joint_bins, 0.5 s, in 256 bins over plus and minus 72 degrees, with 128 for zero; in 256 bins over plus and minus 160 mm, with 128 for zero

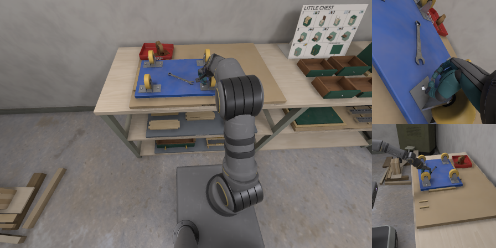R joints -15 29 -19 90 31 26 -39, 611 31 68, 5 -9 -99, 96 27 3, 3, tips 15 27 90, 16 49 92, 5 37 55. Torso joints 414. Base. Camera 9 155 592, 54 -3 -84, -5 -100 0

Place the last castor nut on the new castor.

128 126 128 132 128 126 128 1 128 128 128 128 128 128 128 128 128 128 128 128 128
